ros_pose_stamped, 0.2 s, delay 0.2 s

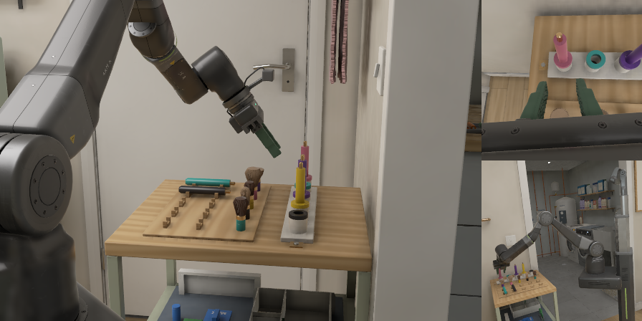R 727 247 109, 45 -38 -81, -66 -75 -2, 38. Base. Camera -149 -686 416, 62 74 -25, 77 -64 0
pose: {position: {x: 0.7269, y: 0.2470, z: 0.1087}, orientation: {x: 0.887, y: -0.342, z: 0.294, w: 0.100}}
gripper: {position: 0.0384}
base: {forward: 0.0000, left: 0.0000, turn_left: 0.000}

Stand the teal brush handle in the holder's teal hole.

pose: {position: {x: 0.7095, y: 0.2684, z: 0.1150}, orientation: {x: 0.916, y: -0.368, z: 0.152, w: 0.044}}
